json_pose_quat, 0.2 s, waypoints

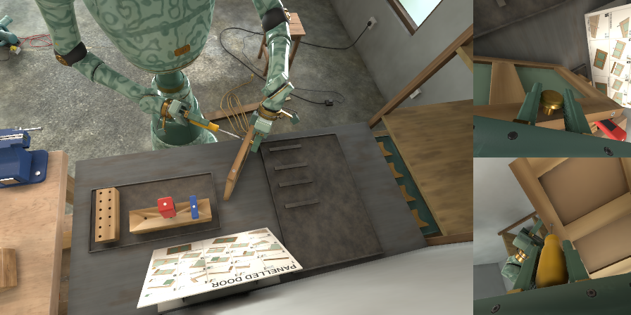R 363 -61 233, 87 49 -1, -14 24 -96, 31. L 525 29 233, 22 -36 -91, 45 -79 42, 30. Base. Camera 743 -330 961, -27 34 -90, 62 78 11
{"right": {"position": [0.363, -0.061, 0.233], "rotation": [0.650, -0.557, 0.442, -0.268], "gripper": 0.031}, "left": {"position": [0.525, 0.029, 0.233], "rotation": [0.208, 0.944, 0.250, 0.062], "gripper": 0.030}, "base": [0.000, 0.000, 0.000]}

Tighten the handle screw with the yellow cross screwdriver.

{"right": {"rotation": [0.645, -0.565, 0.430, -0.281], "gripper": 0.021}, "left": {"gripper": 0.000}}
